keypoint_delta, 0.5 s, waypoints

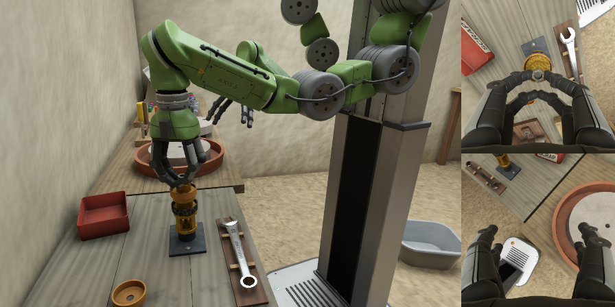R -9 241 937, -29 82 -49, -78 9 62, 126, tips 18 -74 147, 18 74 147, -18 74 147, -18 -74 147. L -108 261 540, 0 100 0, 97 0 -23, 14, tips 18 14 147, 18 -15 146, -18 -6 143, -18 5 143. Base. Camera 425, 0 36 93, 100 1 0

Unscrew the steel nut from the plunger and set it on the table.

R500500500500500500500500500 L518499506479501523518501477t500491497i500512496m500506498r500494497
